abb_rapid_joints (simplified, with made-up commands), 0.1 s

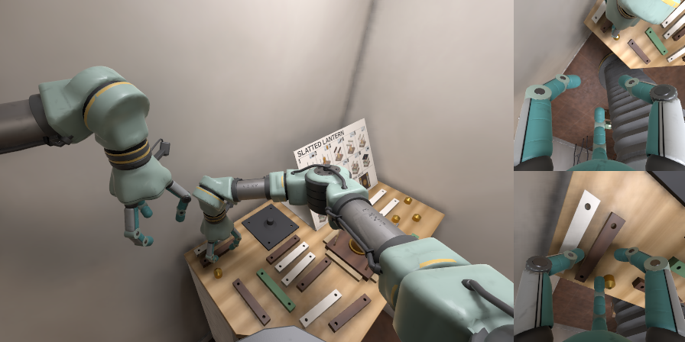R joints 74 19 -94 80 -132 94 17, 533 -75 39, 0 0 -100, -95 -32 0, 51, tips 0 -34 146, 29 16 146, -29 17 146. L joints 105 21 -90 103 -112 112 -44, 448 45 314, 0 0 -100, 0 -100 0, 63, tips 0 40 147, 34 -20 147, -34 -20 147. Torso joints 436. Base. Camera 108 -31 665, 74 -29 -61, -36 -93 0
T_ROB_R: MoveAbsJ [73.9,18.6,-94.0,80.2,-132.0,93.9,16.6], v10, fine, tool0;
T_ROB_R: g_MoveTo 50.9;
T_ROB_R: Set_thumb [0.0,-33.7,145.9];
T_ROB_R: Set_index [28.6,16.5,145.9];
T_ROB_R: Set_middle [-29.1,16.9,145.7];
T_ROB_L: MoveAbsJ [105.4,20.6,-89.8,103.5,-111.6,112.4,-43.6], v10, fine, tool0;
T_ROB_L: g_MoveTo 63.4;
T_ROB_L: Set_thumb [0.0,39.9,146.8];
T_ROB_L: Set_index [34.5,-19.5,146.9];
T_ROB_L: Set_middle [-34.5,-19.5,146.9];
Set_torso [436.3];
Set_base [0.0,0.0,0.0];

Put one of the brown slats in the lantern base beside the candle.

T_ROB_R: MoveAbsJ [72.3,18.2,-94.2,78.7,-132.6,92.3,16.6], v100, fine, tool0;
T_ROB_R: g_MoveTo 44.2;
T_ROB_R: Set_thumb [0.0,-30.1,146.5];
T_ROB_R: Set_index [25.1,14.8,146.2];
T_ROB_R: Set_middle [-26.2,14.9,146.3];
T_ROB_L: g_MoveTo 63.7;
T_ROB_L: Set_thumb [0.0,40.7,146.9];
T_ROB_L: Set_index [34.9,-19.6,147.0];
T_ROB_L: Set_middle [-34.9,-19.6,147.0];
Set_base [0.2,0.0,0.0];
